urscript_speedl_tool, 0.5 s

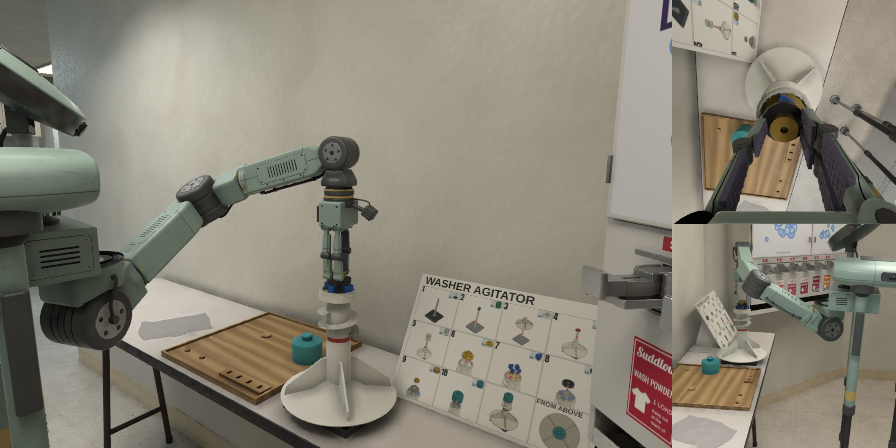R 6 244 937, 0 100 0, -48 0 -88, 40. Base. Camera 1305, 0 16 99, 100 0 0

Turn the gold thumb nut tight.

speedl(in_tool([0.000, 0.000, -0.001, 0.00, 0.00, -1.99]), a=5)
rq_move(170)
set_base([0.000, 0.000, 0.000])
